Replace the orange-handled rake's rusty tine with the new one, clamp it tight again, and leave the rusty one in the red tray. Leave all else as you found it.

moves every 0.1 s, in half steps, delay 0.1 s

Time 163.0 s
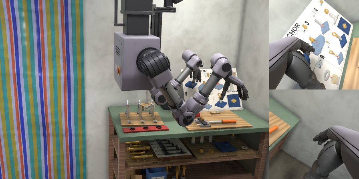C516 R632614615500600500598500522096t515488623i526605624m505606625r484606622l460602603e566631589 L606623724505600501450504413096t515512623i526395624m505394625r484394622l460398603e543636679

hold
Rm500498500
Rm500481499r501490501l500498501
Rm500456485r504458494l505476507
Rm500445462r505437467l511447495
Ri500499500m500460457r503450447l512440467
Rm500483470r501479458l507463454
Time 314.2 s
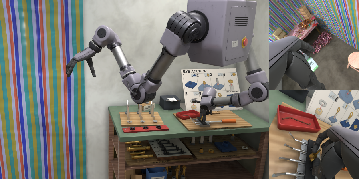C516 R609667666499600500515500599002t508534606i522557608m505545563r488543555l472540551e653595580 L440581585496600503600504508096t515512623i526395624m505394625r484394622l460398603e513594558

R503474497500464500500t500498500i500501500
R501472502500452500500t500495500i500503500
R500482503500426500500t502497501i500505501m500499504r500498503l500499503
R498494504500404500500t505498502m500500506r500497506l500499504
R498498504500396500500t505500502i500503501m500500506r500498507l500499505
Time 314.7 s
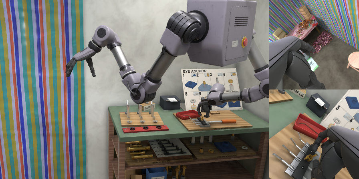C516 R609662666500600500466500594008t509530607i522561609m505544565r488542557l473539553e666589583 L440581585496600503600503508096t515512623i526395624m505394625r484394622l460398603e513593558

R497500503498390501500t504500501m500500506r500499506l500499505
R497500503498390501500t503500500m500499505r500500504l500499504
R495498504498390501500r500500503
R496500501498388501500m500500502
R496500501498390501500l500500501
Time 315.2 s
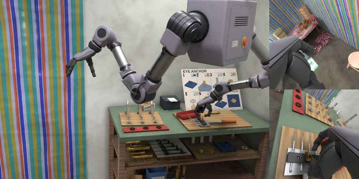C516 R608662666500600501402500522009t515529608i522563610m505543573r489540565l473538559e686579612 L440581585496600503600503508096t515512623i526395624m505394625r484394622l460398603e513593558

R496498498497390500500
R494498499497388500500
R496498498497390500500
R497500497497390500500
R499500496496390498500
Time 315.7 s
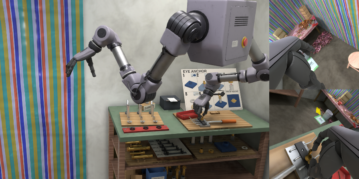C516 R607662666500600501429500429009t515529608i522563610m505544574r489541566l473538560e680581635 L440581585496600503600504508096t515512623i526395624m505394625r484394622l460398603e513593558

R497500497497396497500
R497500497497410497500
R500500497499434496500
R500498497500466497500
hold
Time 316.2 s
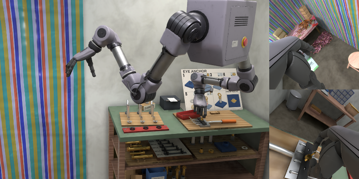C516 R607662665499600500499500400009t515529608i522563610m505544574r489541566l473538560e656597632 L440581585496600503600504508096t515512623i526395624m505394625r484394622l460398603e513593558

R501500502500498497500
hold
R500500500499500498500
hold
hold
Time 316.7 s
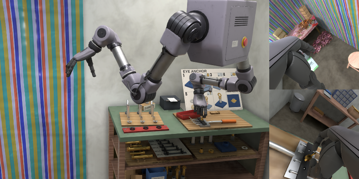C516 R607662665500600499501499400009t515529608i522563610m505544574r489541566l473538560e654598631 L440581585496600503600504508096t515512623i526395624m505394625r484394622l460398603e513593558

R500500500500520500500
R500500500500542500500
R503500503500568500500
R501500504500586500500
R503500503500596500500
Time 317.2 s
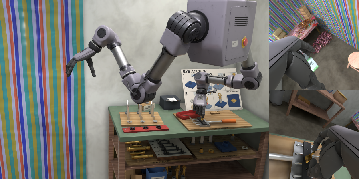C516 R607662665501600500465500406009t515529608i522563610m505544574r489541566l473538560e663593634 L440581585496600503600504508096t515512623i526395624m505394625r484394622l460398603e513593558

R501500502501596502500
R501500502501598502500
R503500503500598503500
R504500502500598503500
R503500500501598502500
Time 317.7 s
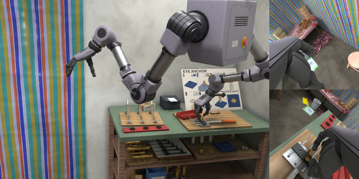C516 R607662666501600499405501468009t515529608i522563610m505544574r489541566l473538560e683578633 L440581585496600503600503508096t515512623i526395624m505394625r484394622l460398603e513593558

R502500499501598502500
R502498499503596503500
R503498497503598500500
R502500496503596500500
R500500497503580500500
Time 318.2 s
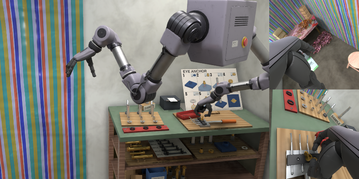C516 R608662666500600499415501552009t515529608i522563610m505544574r489541566l473538560e685580608 L440581585496600503600503508096t515512623i526395624m505394625r484394622l460398603e513593558

R502500499503558500500
R501500502502532499500
R500500500502512499500
hold
hold
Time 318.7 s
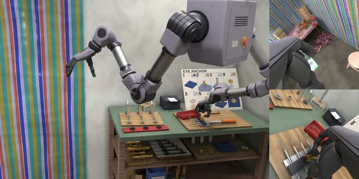C516 R609662666500600500439500579009t515529608i522563610m505544574r489541566l473538560e676585592 L440581585496600503600504508096t515512623i526395624m505394625r484394622l460398603e513593558

R500512500
R500524500t500502500i500498500
R499524498t500505500i499495500
R500516500
R500510500500504500500i499495500
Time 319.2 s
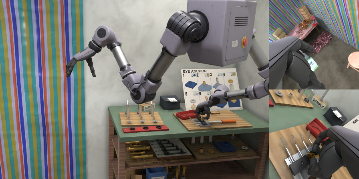C516 R608666666500600500439500579004t515532608i522560610m505544574r489541566l473538560e674586591 L440581585496600503600504508096t515512623i526395624m505394625r484394622l460398603e513593558

R500504500500510500500t500497500i499495500
R499504498500522500500t501502498i500496497
R500508500500534500500t502513494i499488492m500500497r500500498l500500498
R499512498500540500500t504522488i499482486r500500497
R500514500500544500500t505524487i499480485m500500497l500500497
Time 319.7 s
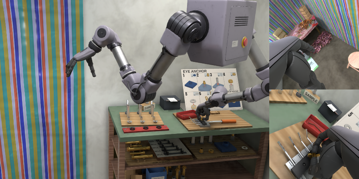C516 R608667666499600500454499589003t515533607i522556609m505544572r489541565l473538559e670588588 L440581585496600503600504508096t515512623i526395624m505394625r484394622l460398603e513593558

R500514500500562500500t505524487m500500497r500500497
R500514497499580498500m500500497r500500497l500500498
R500514497499590498500m500500497l500500498
R500514497500590500500m500500497r500500497l500500498
R500514497502578499500
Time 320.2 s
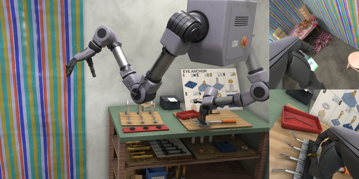C516 R609667666499600500518500598003t514532607i522557608m505544568r489541560l473538555e655594580 L440581585496600503600504508096t515512623i526395624m505394625r484394622l460398603e513593558

R499512498499558498500t504518491i499484489m500500498l500500499
R499510498499518498500t501506498i499494497m500500501r500500501
R499506498500482500500t500499500i500500501r500500502l500500501
R500498497500468500500i500501500
R502488496500464500500t500498500i500501500
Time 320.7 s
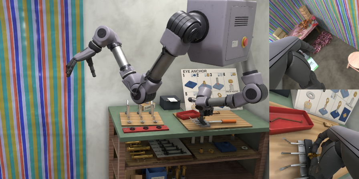C516 R609667665499600501540500592003t514532606i522557609m505544567r489541560l473538554e647597580 L440581585496600503600504508096t515512623i526395624m505394625r484394622l460398603e513594558

R502476499500462500500i500501499
R501470502500456500500t500497500i500502499
R500480503500434500500t500498501i500505501m500500502r500500502l500500501
R500492503500408500500t501499501m500500504r500500504l500500503
R500498503500392500500t501500501m500500505l500500503
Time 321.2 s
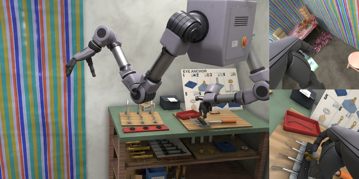C516 R609662665500600500494500600008t514529607i522561609m505544568r489541561l473538556e658592579 L440581585496600503600504508096t515512623i526395624m505394625r484394622l460398603e513593558

R498498504500390500500t501500501m500500504r500500503l500500503
R498498504500392503500i500501500m500500503
R497500503500390503500
R495500504498392501500r500500501
R494500502497392500500
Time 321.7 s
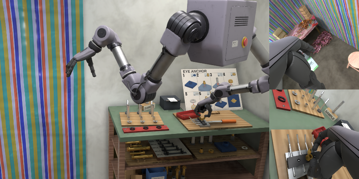C516 R608662666500600500412500548009t515529608i522564609m505544574r489540565l473538559e682582601 L440581585496600503600503508096t515512623i526395624m505394625r484394622l460398603e513593558

R496498501498392501500
R496498498498390501500
R496498498497390500500
R496498498497390500500
R496498498497392500500
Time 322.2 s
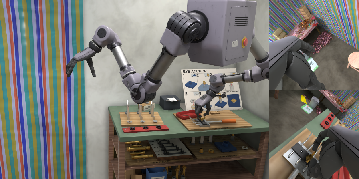C516 R607662666500600501412501453009t515529608i522564609m505544574r489540566l473538559e684577632 L440581585496600503600504508096t515512623i526395624m505394625r484394622l460398603e513593558

R497498497497394500500
R497498497496406498500
R499500498497430497500
R499500498497460497500
hold
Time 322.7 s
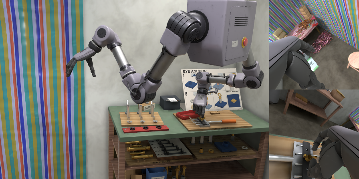C516 R607662665499600500472500404009t515529608i522564609m505544574r489540566l473538559e665592634 L440581585496600503600504508096t515512623i526395624m505394625r484394622l460398603e513593558

hold
hold
R501512502500506500500
R501524502500510500500t500502500i500499500
R500524500500508500500t500505500i499495500
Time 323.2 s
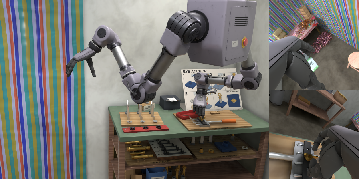C516 R607664665500600499472499404009t515529608i522564609m505544574r489540566l473538559e662594634 L440581585496600503600504508096t515512623i526395624m505394625r484394622l460398603e513593558

R499516498500504500500
R500510500500506500500i499495500
R500504500500510500500t500497500i499495500
R502504499500522500500t500497500i500499500
R502506499502534499500t501508496i499492495m500500499r500500499l500500499
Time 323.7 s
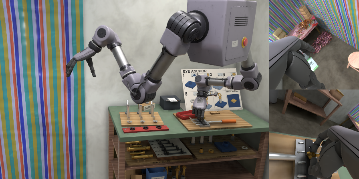C516 R607667665500600499465499406004t515532608i522557610m505544574r489540566l473538559e662594633 L440581585496600503600504508096t515512623i526395624m505394625r484394622l460398603e513593558

R501510502502540499500t503519491i499485490m500500497r500500497l500500497
R501512502501544502500t504524486i498480484m500500497
R501512502501568502500t504524487m500500497r500500497l500500498
R501512502500594500500t504525487i498478485m500500497r500500497l500500498
R503512503500608500500m500500497l500500498
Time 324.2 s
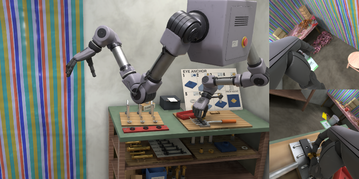C516 R607667665501600500425500434003t515532607i522557608m505544570r489541562l473538556e672587632 L440581585496600503600503508096t515512623i526395624m505394625r484394622l460398603e513593558

R504512502500610500500m500500497r500500497l500500498
R504512502501610502500
R503512500501608502500i498478484m500500497r500501497l500501498
R503512500500608500500
R503512497500608500500m500500497r500501498l500501498
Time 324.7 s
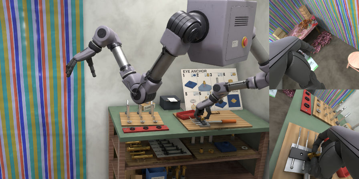C516 R607667666500600499404500528003t515532607i522557609m505544565r488541558l473538553e684581616 L440581585496600503600503508096t515512623i526395624m505394625r484394622l460398603e513593558

R503512497502604499500
R502512496502606499500
R502512496502608499500t505525486m500501499r500501499l500501499
R501512494502608499500
R501512494502612499500
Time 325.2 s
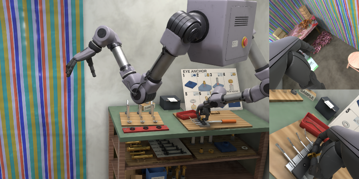C516 R608667666499600500467500594003t514532607i522557609m505545563r488542556l472539551e668589587 L440581585496600503600504508096t515512623i526395624m505394625r484394622l460398603e513593558

R499512496502610499500
R499512496502598499500
R499512496499578498500t505522489i499481487
R497510497499536498500t502510496i499491495
R497506497499490498500t500499500i500499500
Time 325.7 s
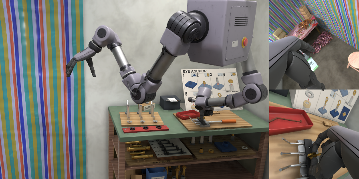C516 R609667666499600500548500588003t514533607i522557609m505545563r488543556l472540551e647597581 L440581585496600503600504508096t515512623i526395624m505394625r484394622l460398603e513593558

R499498496500470500500i500501500
R499490496500466500500t500498500
R500478497502464499500t500498500i500501500
R501468502502460499500t500497500i500502499
R501476502500438500500i500505500m500499503r500499502l500499502
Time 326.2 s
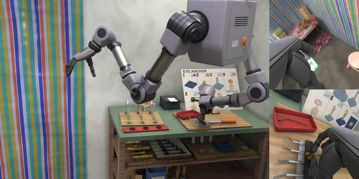C516 R609664665500600501522499598006t514531607i522558609m505545563r488543556l472540551e651595579 L440581585496600503600504508096t515512623i526395624m505394625r484394622l460398603e513593558

R499490506500410500500t501499501m500499506r500499505l500499504
R501498504500396500500i500503501r500499505l500498506
R498500504498394501500m500500506r500499506l500499505
R497500503498392501500m500500505r500499505l500499504
R495500504498390501500t501500500m500499505r500499504
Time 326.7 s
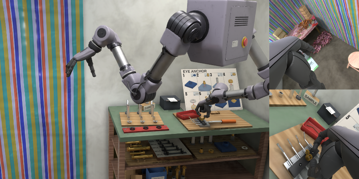C516 R608662666500600500441500581010t515529608i522563609m505544570r489541563l473538557e672587588 L440581585496600503600503508096t515512623i526395624m505394625r484394622l460398603e513593558

R497500503498392501500l500500502
R497498503498392501500
R496498501498392501500
R494500499498392501500
R494498499498390501500
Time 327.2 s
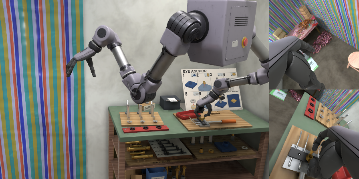C516 R608662666500600501400500495009t516529608i522563610m505543574r489540565l473538560e687577621 L440581585496600503600504508096t515512623i526395624m505394625r484394622l460398603e513593558

R496498498497390500500
R497500497497390500500
R497500497497392500500
R497498497496406498500
R499498498497422497500
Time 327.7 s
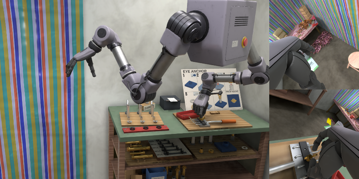C516 R607662665499600501448500414009t516529608i522563610m505543574r489540566l473538560e674586635 L440581585496600503600504508096t515512623i526395624m505394625r484394622l460398603e513593558

R500500500497452497500
hold
R500500500500496497500
hold
hold
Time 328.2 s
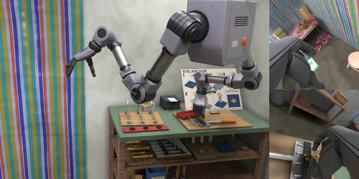C516 R607662665500600500475500403009t516529608i522563610m505543574r489540566l473538560e662594634 L440581585496600503600504508096t515512623i526395624m505394625r484394622l460398603e513593558

R500512500
R499522498t500502500i500498500
R497524497t500505500i500495500
R499518498
R501510502500504500500i500495500
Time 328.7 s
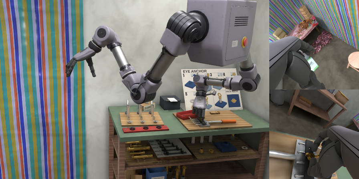C516 R606666665501600500475500403005t516532608i522560610m505543574r489540566l473538560e659595632 L440581585496600503600504508096t515512623i526395624m505394625r484394622l460398603e513593558

R500504500500510500500t500497500i500495500
R502504499500522500500i500497500
R502508499500534500500t501508497i499492495m500500499r500500499l500500499
R504510502500540500500t503520491i499486490m500500497r500500497l500500497
R503512503500544500500t504525486i499480484m500500497
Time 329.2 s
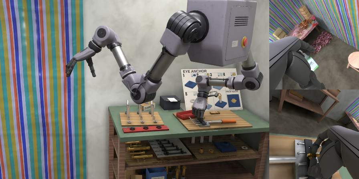C516 R606667665501600499457500410003t515531608i522556609m505543573r489540565l473538559e663593632 L440581585496600503600503508096t515512623i526395624m505394625r484394622l460398603e513593558

R503512503500568500500m500500497r500500497l500500497
R501512502501596502500t504525487i498478484m500500497r500500497l500500498
R503512503501608502500t504526486m500500497l500500498
R504512502500614500500m500500497r500500497l500500498
R504512502500612500500
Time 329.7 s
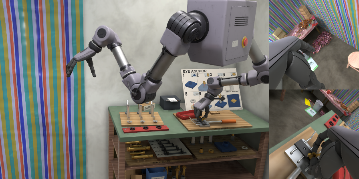C516 R607667666500600500407500464003t515532607i522557608m505543568r489540560l473538555e679583630 L440581585496600503600503508096t515512623i526395624m505394625r484394622l460398603e513593558

R503512500501612502500m500500497r500501497l500501498
R504512499501608502500
R503512497500604500500
R503512497500602500500m500501498r500501499l500501498
R502512496502600499500
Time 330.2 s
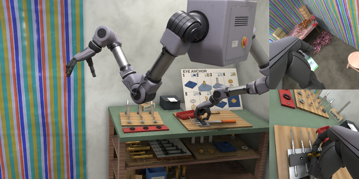C516 R608667666499600499419500559003t515532608i522556609m505543565r488541557l473539553e680584603 L440581585496600503600503508096t515512623i526395624m505394625r484394622l460398603e513594558

R502512496502602499500
R501512494502608499500
R501512494502610499500
R501512494500614500500
R499512496500600500500
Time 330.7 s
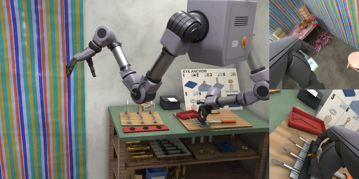C516 R609667666499600500503500600003t514532608i522557609m505544563r488542556l472539551e659592582 L440581585496600503600504508096t515512623i526395624m505394625r484394622l460398603e513593558

R499512496500582497500t505524487i498479485r500501499l500501500
R497510497500544497500t503512495i499489494
R497506497499500498500t501500500i500499500r500499500l500499500
R499500496500472500500t501499500i500501500r500499501l500499500
R499492496500466500500
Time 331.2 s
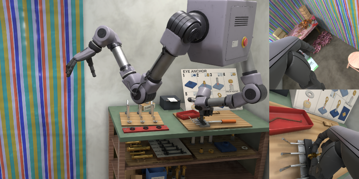C516 R609667666499600500542500591003t514532608i522557609m505544563r488542556l472539551e646597581 L440581585496600503600503508096t515512623i526395624m505394625r484394622l460398603e513594558

R499480496500466500500t500498500i500501500
R500470500500462500500t500497500i500501499
R501474502500442500500t500496500i500504500m500500502r500500501l500500501
R501488504500416500500t501499500i501505500m500499506r500499505l500499504
R500498503500398500500t501500501m500498507r500498506l500499506
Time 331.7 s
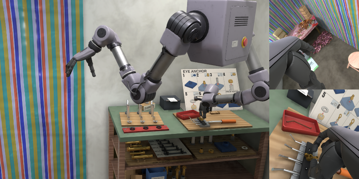C516 R608662665500600500500500600009t514528608i522561609m505544564r488542557l472539552e656593579 L440581585496600503600504508096t515512623i526395624m505394625r484394622l460398603e513593558

R498500504500392500500m500499507r500498506l500498505
R497498505501392502500i500501501m500500505r500499505l500499504
R497498505500392503500r500500503l500500503
R497500503498390501500m500501502
R496498501498390501500
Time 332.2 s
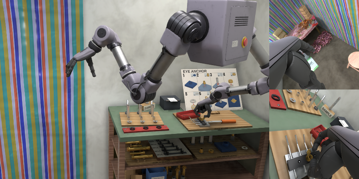C516 R608662666500600500416500555010t515529609i522564610m505543573r489540565l473538559e680583598 L440581585496600503600503508096t515512623i526395624m505394625r484394622l460398603e513593558

R496500501497392500500r500500501
R496500501497390500500
R494498499497390500500
R495498497497392500500
R497498497496392501500
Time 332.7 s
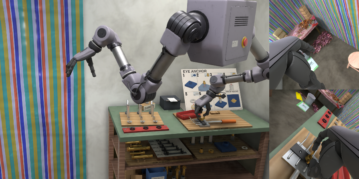C516 R607662666501600501408501460010t515529609i522564610m505544574r489540566l473538559e685577630 L440581585496600503600504508096t515512623i526395624m505394625r484394622l460398603e513593558

R499500498497392500500t501500500
R497500497497402500500
R497500497497418497500
R500498500497448497500
R500498500499476498500
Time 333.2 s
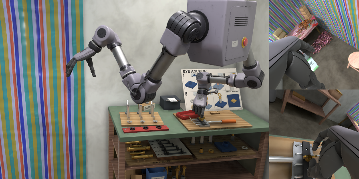C516 R606662665499600500470500405010t516529609i522564610m505544574r489540566l473538559e665592634 L440581585496600503600504508096t515512623i526395624m505394625r484394622l460398603e513593558

hold
hold
R500502500499498498500
R500514500499492498500
R502524499500488500500t500502500i500498500
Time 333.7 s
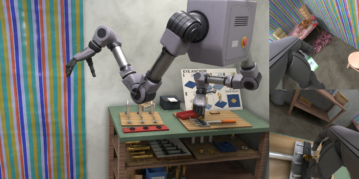C516 R607662665500600499476499403010t516529609i522564610m505544574r489540566l473538559e662594634 L440581585496600503600504508096t515512623i526395624m505394625r484394622l460398603e513593558

R500522497500492500500t500505500i500495500
R502516499i500495500
R500510500502504499500i500495500
R500504500502510499500t500497500i500495500
R502504499500522500500i500494500
